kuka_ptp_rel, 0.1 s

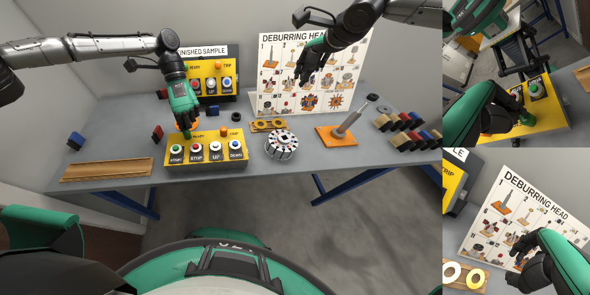R joints 113 47 -103 98 72 -65 56, 595 -167 203, 1 1 -100, 100 1 1, 25, tips 15 27 125, 24 67 126, 6 67 126, -10 40 66, -21 39 59. L joints 106 44 -110 86 133 -93 -115, 433 185 109, -2 -1 -100, 88 47 -2, 0, tips 16 -56 119, 26 -51 126, 5 -45 119, -10 -42 57, -22 -41 52. Torso joints 262. Base. Head 9 49. Camera 121 12 464, 56 10 -82, 15 -99 -2

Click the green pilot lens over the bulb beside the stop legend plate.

R: GRIP(24.9)
L: SET_thumb({thumb_x -0.4, thumb_y 5.9, thumb_z 1.0})
L: SET_index({index_x 0.6, index_y -4.6, index_z 0.0})
L: SET_middle({middle_x -0.2, middle_y -4.4, middle_z 0.3})
L: SET_ring({ring_x 0.0, ring_y 0.4, ring_z 1.8})
L: SET_little({little_x 0.4, little_y 0.7, little_z 1.9})
